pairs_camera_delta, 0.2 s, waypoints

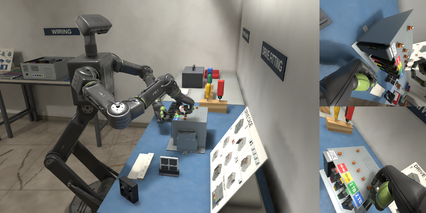R 130 47 1240, 2 93 37, 97 -12 23, 0, tips 17 35 107, 19 54 108, 7 44 64, -10 41 58, -22 42 52. L 19 65 1377, -6 33 -94, -55 -80 -24, 0, tips 15 -44 124, 21 -54 126, 4 -51 125, -13 -51 121, -28 -53 109. Base. Camera 676, -3 -93 -37

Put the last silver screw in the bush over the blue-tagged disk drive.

R: position x=+0 y=+1 z=+1 grip=+1 thumb thumb_x=+0 thumb_y=+5 thumb_z=-2 index index_x=+0 index_y=-4 index_z=-2 middle middle_x=+0 middle_y=+0 middle_z=+0 ring ring_x=+0 ring_y=+0 ring_z=+0 little little_x=+0 little_y=+0 little_z=+0 | L: position x=+0 y=+0 z=+0 thumb thumb_x=+0 thumb_y=-4 thumb_z=-1 index index_x=+0 index_y=+3 index_z=-1 middle middle_x=+0 middle_y=+1 middle_z=+0 ring ring_x=+0 ring_y=+0 ring_z=+0 little little_x=+0 little_y=+0 little_z=+0 | base forward=+0 left=+0 turn_left=+0.0
